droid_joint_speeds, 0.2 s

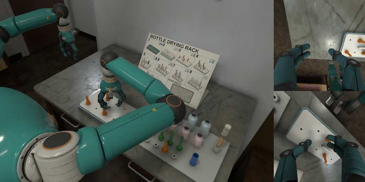R joints 104 50 -63 113 92 -96 -47, 430 -58 885, -2 3 -100, -69 72 4, 41, tips 0 -30 145, 12 28 147, -12 28 146. L joints 98 79 -52 97 -84 104 -47, 521 314 963, 0 1 -100, 0 -100 -1, 49, tips 0 33 145, 12 -33 146, -12 -33 147. Torso joints 390. Base. Camera -6 -512 1508, 61 44 -66, 60 -80 1

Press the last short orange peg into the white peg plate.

[-0.16, 0.75, 0.07, 0.35, 0.14, 0.10, 0.06, 0.68, 0.000, 0.000, 0.000, 0.000, 0.000, 0.000, 0.000, 0.000, 0.000, -0.01, 0.00, 0.00, 0.00, 0.00, -0.01, -0.01, 0.61, 0.000, 0.000, 0.000, 0.000, 0.000, 0.000, 0.000, 0.000, 0.000, 0.003, 0.000, 0.000, 0.00]
